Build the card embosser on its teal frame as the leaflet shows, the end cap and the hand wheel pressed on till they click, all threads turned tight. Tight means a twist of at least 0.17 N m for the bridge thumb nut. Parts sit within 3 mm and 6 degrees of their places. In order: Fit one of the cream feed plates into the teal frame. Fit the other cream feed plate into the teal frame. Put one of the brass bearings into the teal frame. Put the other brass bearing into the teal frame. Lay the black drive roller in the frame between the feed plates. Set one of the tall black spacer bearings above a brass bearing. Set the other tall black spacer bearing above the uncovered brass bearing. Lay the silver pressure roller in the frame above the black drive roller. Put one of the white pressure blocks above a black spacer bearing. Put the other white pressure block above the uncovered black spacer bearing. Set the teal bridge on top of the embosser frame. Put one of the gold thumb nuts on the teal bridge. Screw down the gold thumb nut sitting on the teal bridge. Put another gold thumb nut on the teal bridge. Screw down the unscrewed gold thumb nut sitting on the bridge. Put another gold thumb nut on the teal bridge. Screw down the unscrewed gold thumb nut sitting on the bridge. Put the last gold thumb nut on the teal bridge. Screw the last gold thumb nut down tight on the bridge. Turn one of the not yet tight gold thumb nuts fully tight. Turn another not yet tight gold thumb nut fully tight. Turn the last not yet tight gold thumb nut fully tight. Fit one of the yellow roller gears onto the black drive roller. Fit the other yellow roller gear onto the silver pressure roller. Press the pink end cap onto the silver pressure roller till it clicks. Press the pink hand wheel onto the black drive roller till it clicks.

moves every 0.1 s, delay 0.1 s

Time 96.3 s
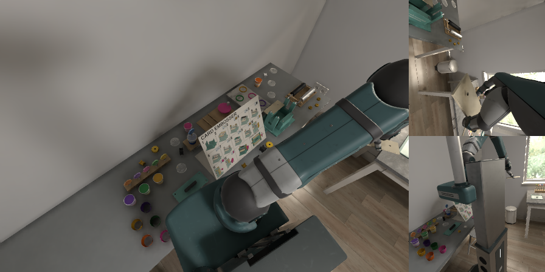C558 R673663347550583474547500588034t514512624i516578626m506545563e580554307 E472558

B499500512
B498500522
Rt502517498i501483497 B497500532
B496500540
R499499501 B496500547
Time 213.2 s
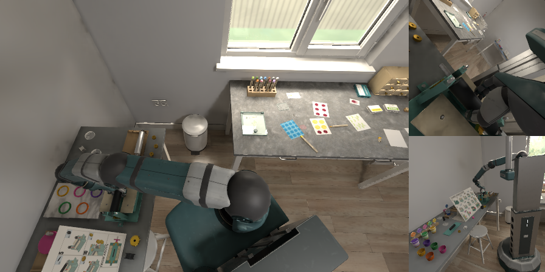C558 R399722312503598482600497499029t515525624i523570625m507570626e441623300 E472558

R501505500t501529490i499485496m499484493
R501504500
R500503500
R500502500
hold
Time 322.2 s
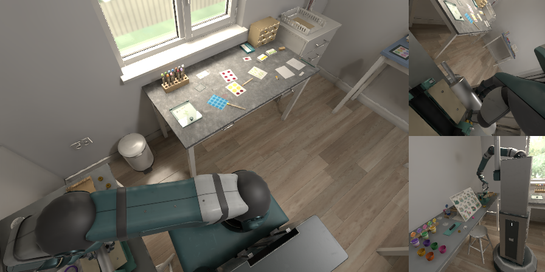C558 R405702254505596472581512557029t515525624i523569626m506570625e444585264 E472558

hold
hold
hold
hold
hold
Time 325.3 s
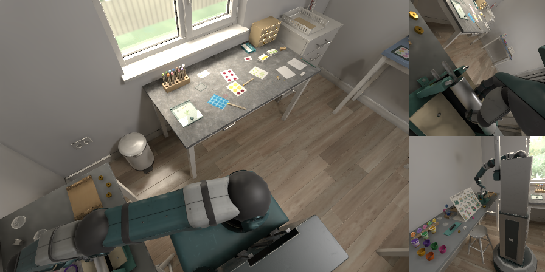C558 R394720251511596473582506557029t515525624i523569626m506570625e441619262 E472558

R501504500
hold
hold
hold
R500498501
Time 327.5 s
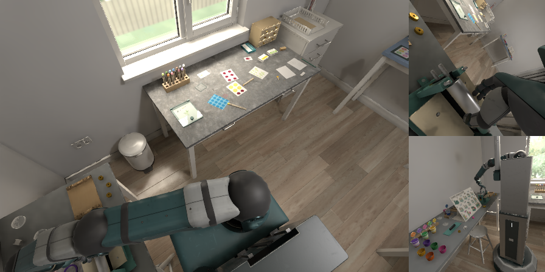C558 R394715251511596473582506557043t515518624i523576626m506576626e440615262 E472558

R500475501
R500484500
R501493500
hold
hold
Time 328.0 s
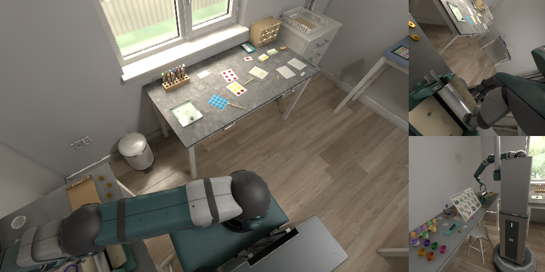C558 R394708251511596473582506557043t515518624i523576626m506576626e441607262 E472558

hold
R500500500
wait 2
R501499514494496503500
R502499530487491507500
R504498545482486511500
R506498553481481514500
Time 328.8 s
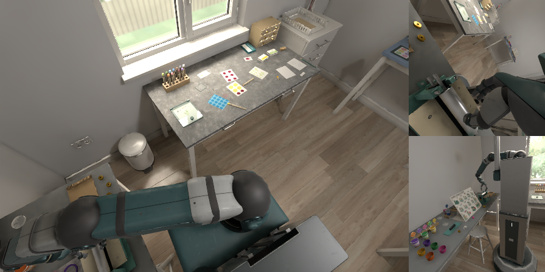C558 R394708257509593466578515561043t515518624i523576626m506576626e441600267 E472558

R508497555482478516500
R511497553485477517500
R513497551488476518500
R515497550492474519500
R516497549495472519500
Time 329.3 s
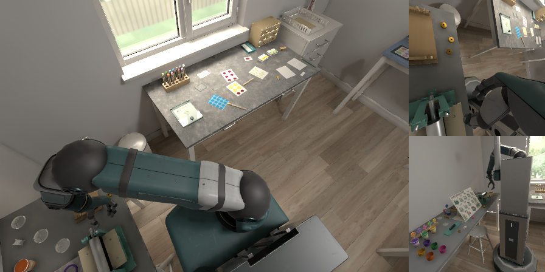C558 R399706287503580440535556575043t515518624i523576626m506576626e447576292 E472558

R515497549499471519500
R509497549502471518500
R502496551506471517500
R493497550508472515500
R486497550510474512500
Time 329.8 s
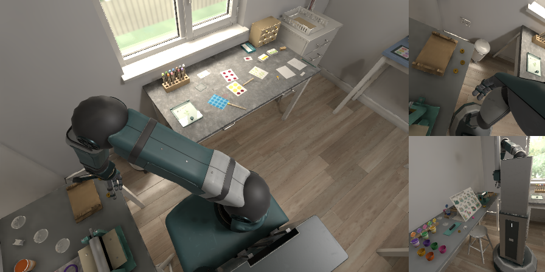C558 R404704311507582443480557579043t515518624i523576626m506576626e454570304 E472558

R484497550511476510500
R485497551513477510500
R488497551514477509500
R491497551516478507500
R493497552517479506500
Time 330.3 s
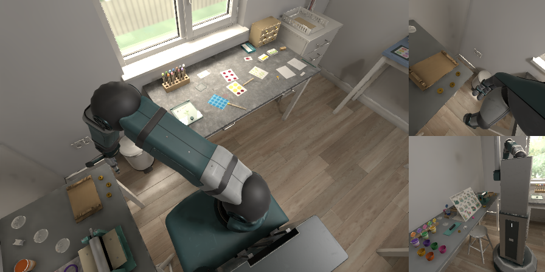C558 R397703339512593466437533570043t515518624i523576626m506576626e457573315 E472558

R495498552518480505500
R498498551518481504500
R501497551519482503500
R503498550520483501500
R504499547519485500500
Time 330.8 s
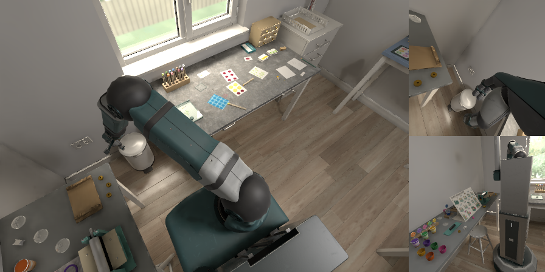C558 R395702367510599502413508549043t515518624i523576626m506576626e460577325 E472558

R504499537515489500500
R504499525511493500500
R503499513506496500500
hold
hold
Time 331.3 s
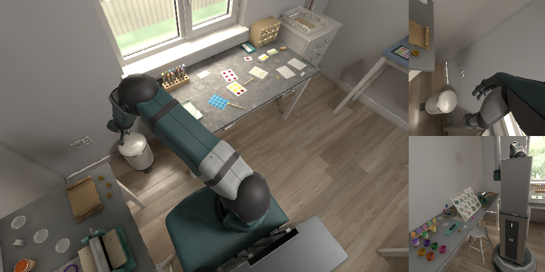C558 R396701385508596528405498532043t515518624i523576626m506576626e462581331 E472558

hold
hold
hold
R500501500
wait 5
Re501501500
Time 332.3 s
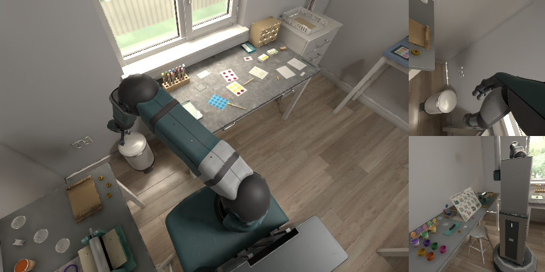C558 R396702385508596528405498532043t515518624i523576626m506576626e462581331 E472558

R501499500e502501499
Re502501498
hold
Re503502499
Re505505496
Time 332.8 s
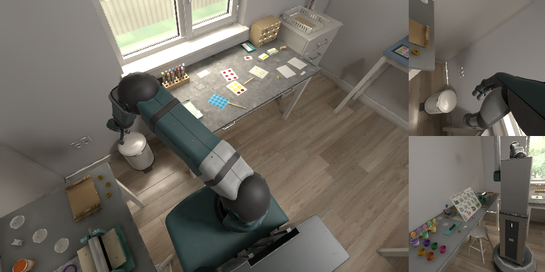C558 R396700385508596528405498532043t515518624i523576626m506576626e463579330 E472558

Re505505496
Re504503497
R500500500e502503498
Re505505497
Re506506496
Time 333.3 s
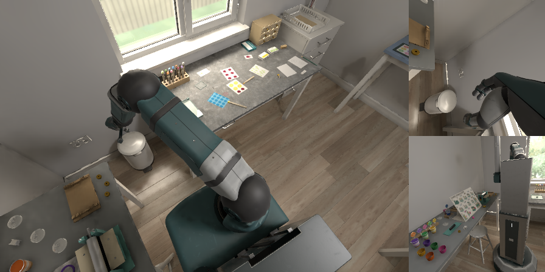C558 R396695385508596528405498532043t515518624i523576626m506576626e463575330 E472558

Re506505496
Re506506496
Re507507496
Re507508495
Re508508495
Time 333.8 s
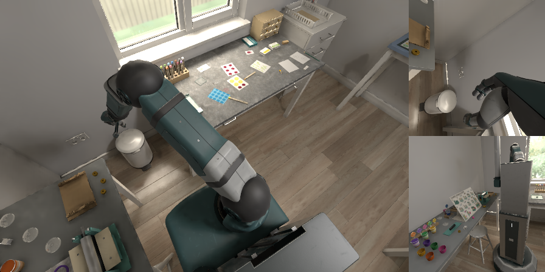C558 R396684385508596528405498532043t515518624i523576626m506576626e467568327 E472558

Re507508495
Re507508495
Re507509495
Re507509495
Re507509495
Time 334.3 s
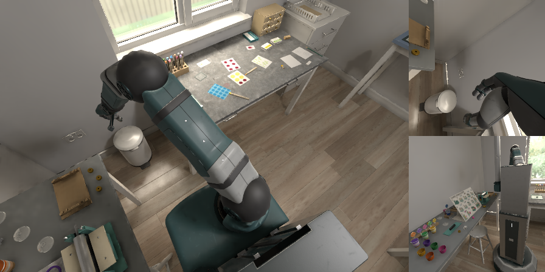C558 R396672385508596528405498532043t515518624i523576626m506576626e471561324 E472558

Re507509495
Re507510495
Re507510495
Re507511495
Re507511495
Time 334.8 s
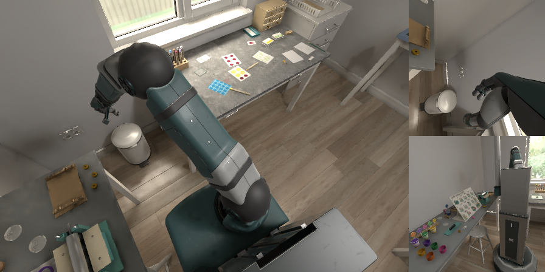C558 R396661385508596528405498532043t515518624i523576626m506576626e474555321 E472558

Re507512495
Re507512495
Re507513495
Re507513495
Re507513495
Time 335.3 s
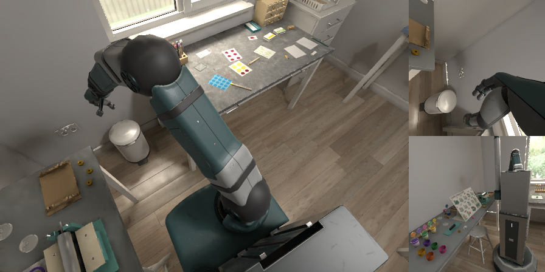C558 R396651385508596528405498532043t515518624i523576626m506576626e477550318 E472558

R500500500e506512496
Re504510497
Re503508497
Re503508498
hold
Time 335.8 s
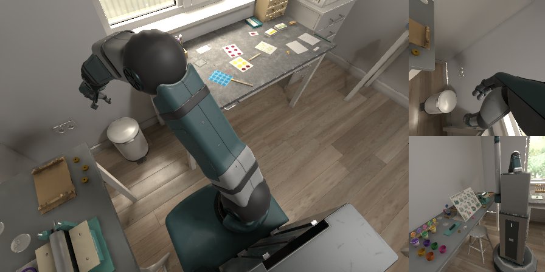C558 R396642385508596527405498532043t515518624i523576626m506576626e480547316 E472558

Re502505499
R500501500
hold
hold
hold
B501500500
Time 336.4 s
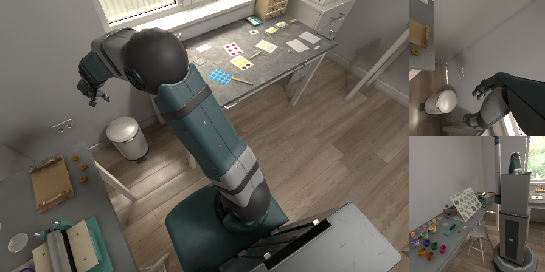C558 R396640385508596528405498532043t515518624i523576626m506576626e481547315 E472558

B508500499
B520500498
B534500496
R499502503 B547500493
B556499492
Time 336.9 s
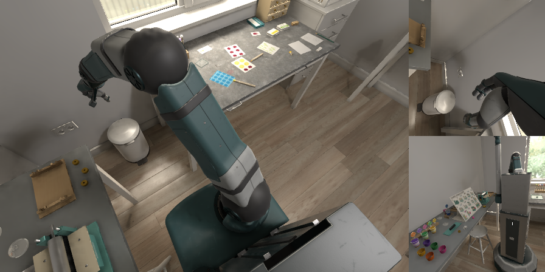C558 R396640385507596528405498532043t515518624i523576626m506576626e481547316 E472558

B561499492
B561499494
B558499495
B552499496
B542500497
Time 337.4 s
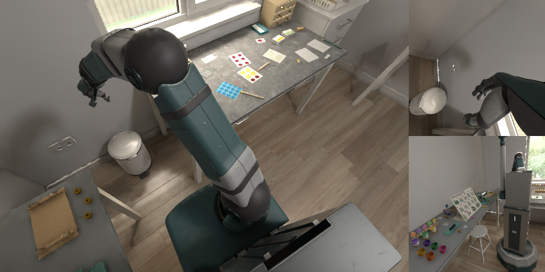C558 R396640385508596527405498532043t515518624i523576626m506576626e481547315 E472558

B529500499
B515500499
B504500503
B501500511
B504500521
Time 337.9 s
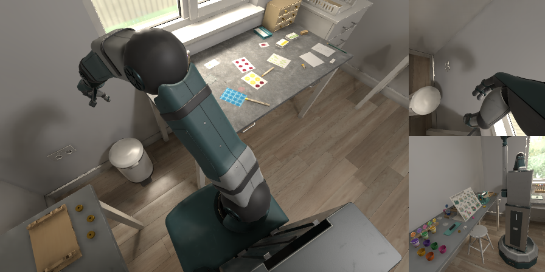C558 R396640385508596527405498532043t515518624i523576626m506576626e481547315 E472558

B507500531
R499501501 B509500539
B510500547
B512500555
R499500500 B514501562
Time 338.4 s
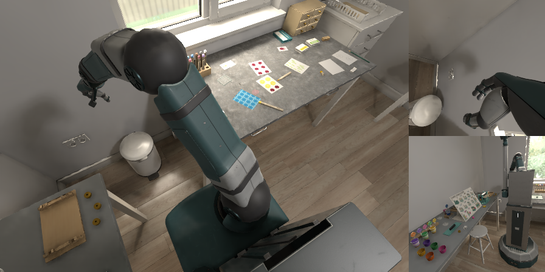C558 R396640385508596527405498532043t515518624i523576626m506576626e481547315 E472558

B516501569
R499501499 B517501573
B517501577
R500500499 B518501580
B518501583
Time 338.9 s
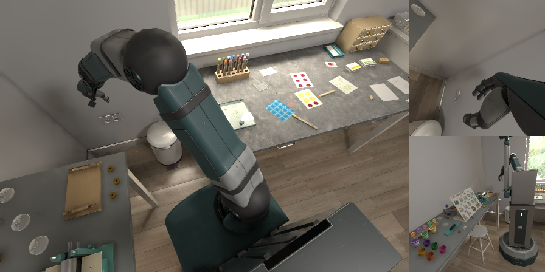C558 R396640384507596527405498532043t515518624i523576626m506576626e481547315 E472558

B519501584
B519501583
B519501582
B518501581
B517501577
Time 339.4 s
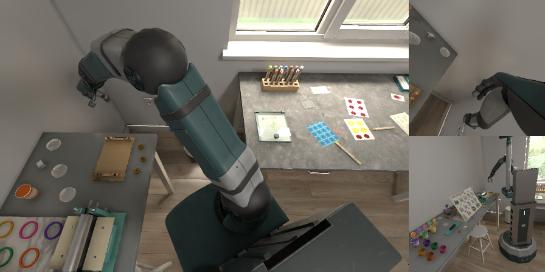C558 R396640384508596527405498532043t515518624i523576626m506576626e481547315 E472558

B516501573
B515501567
B514501560
R501500500 B512501553
B510501545
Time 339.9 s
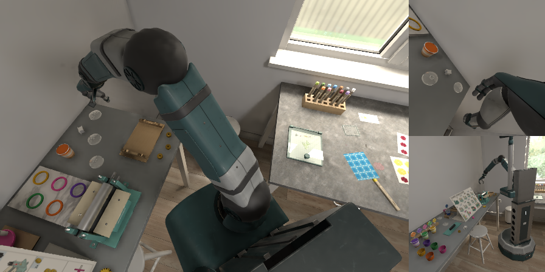C558 R396640384508596527405498532043t515518624i523576626m506576626e480547315 E472558

B508501535
R500499500 B506501526
R501500501 B504500517
R501500501 B502500508
hold
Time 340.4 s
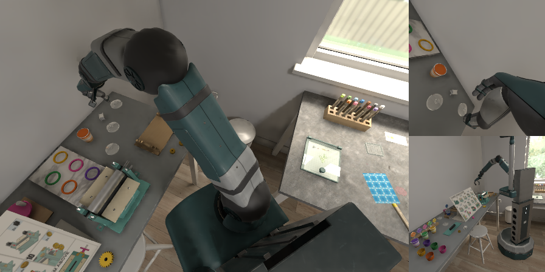C558 R396640385508596527405498532043t515518624i523576626m506576626e481547315 E472558

hold
R492505506504496500500t500503500i500496500m500496500
R483510514509491499500t500504499i500497499m500497499
R474517522514486498500t501516497i500492498m500492497
R469520527518484498500t500505499i500497499m500497499
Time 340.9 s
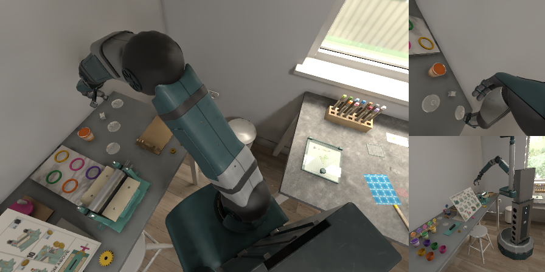C558 R393642388506594534404497526038t515520624i523573625m506574625e478550317 E472558

R468521529520484498500t501513498i499493499m500493499
R469520527519485498500t499493502i500503501m501503502
R476515521516488498500
R484510513511492499500
R492504506m500501500
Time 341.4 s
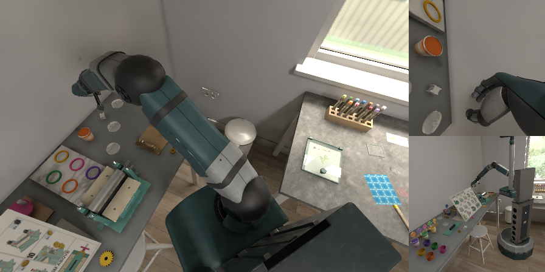C558 R377651402498579562400498500030t515525624i523571625m507571625e468566325 E472558

R498501502502499500500
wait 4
R500500500
hold
hold
hold
R499510497502499500500m500501500
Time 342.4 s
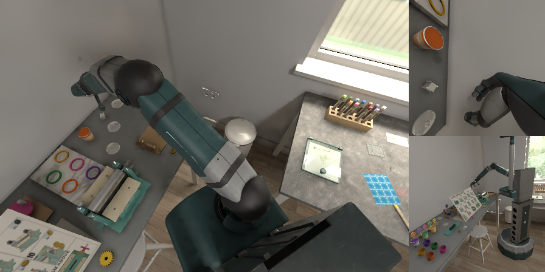C558 R375652404496575566400499496035t515522624i523572625m507572625e466568326 E472558

R499521494504497500500
R498534490506495501500
R497541488508494501500
R497545488509494501500
R497541489508494501500
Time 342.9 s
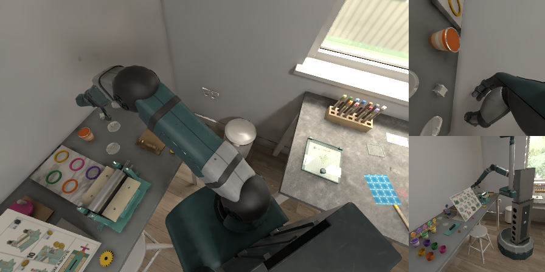C558 R374667400491569572401499489036t515521624i523572625m507573625e462576327 E472558

R498530491506496501500
R500518494504498500500
R500508497502499500500
R500503498
hold
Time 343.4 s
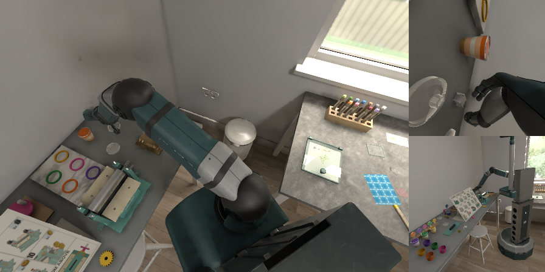C558 R373679397486563577401499483036t515521624i523572625m507573625e459581327 E472558

hold
hold
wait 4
R499500500500500500500
hold
hold
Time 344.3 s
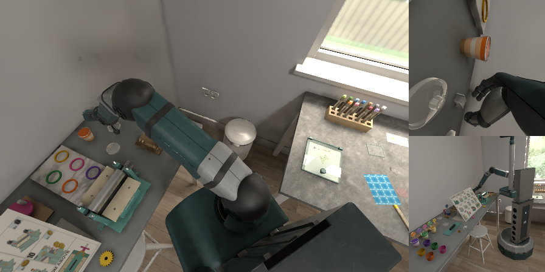C558 R373679397486563577401499483036t515521624i523572625m507573625e459581327 E472558

hold
R500507500
R500515500
R499517500
R499515500
R500508500
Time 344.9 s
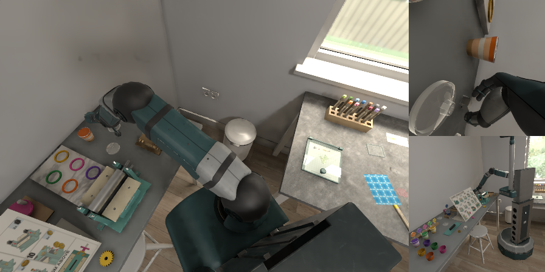C558 R373684397486563577401499483036t515521625i523572625m507573625e458585328 E472558

hold
hold
Rt500506500i500496500m500495500
hold
R500500500i500496500m500495500
Rt500501500i501500500m500499500
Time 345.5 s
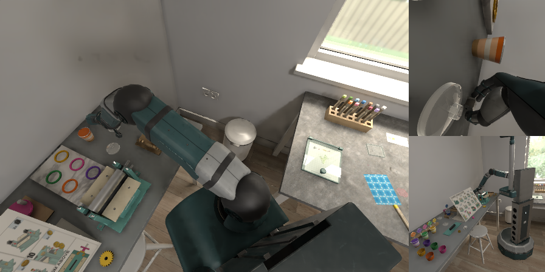C558 R373686397486563577401499483028t515526625i523569625m507569625e458587328 E472558

Rt501509498i500496500m500496499
Rt500501500i500497500m500498500
Rt501510498i499495499m500495499
Rt501510497i499496499m499494498
Rt500504499i500500499m500498499
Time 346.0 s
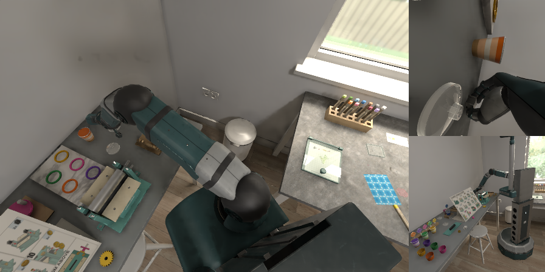C558 R373686397486563577401499483019t515531624i523565625m507566625e458587328 E472558

Ri500499500m500497499
Rt500501500
hold
Ri500499500m500498500
R500500500499500500500t499501500
